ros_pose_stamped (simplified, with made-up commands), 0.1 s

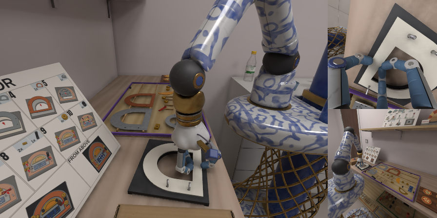R 393 313 9, -12 -3 -99, 99 -10 -12, 14, tips 0 -31 133, 6 3 132, -6 3 132. Base. Camera 451 669 348, 5 -90 -42, -100 -6 1
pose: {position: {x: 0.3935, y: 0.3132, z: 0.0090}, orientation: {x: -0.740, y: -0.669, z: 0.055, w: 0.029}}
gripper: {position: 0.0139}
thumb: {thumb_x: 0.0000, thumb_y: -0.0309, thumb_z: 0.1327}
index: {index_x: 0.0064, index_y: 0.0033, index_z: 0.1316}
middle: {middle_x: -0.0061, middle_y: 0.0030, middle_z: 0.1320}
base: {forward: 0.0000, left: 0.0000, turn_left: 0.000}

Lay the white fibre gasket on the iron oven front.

pose: {position: {x: 0.3935, y: 0.3134, z: 0.0097}, orientation: {x: -0.740, y: -0.669, z: 0.055, w: 0.028}}
gripper: {position: 0.0133}
thumb: {thumb_x: 0.0000, thumb_y: -0.0299, thumb_z: 0.1327}
index: {index_x: 0.0094, index_y: 0.0054, index_z: 0.1316}
middle: {middle_x: -0.0091, middle_y: 0.0050, middle_z: 0.1320}
base: {forward: 0.0000, left: 0.0001, turn_left: 0.000}
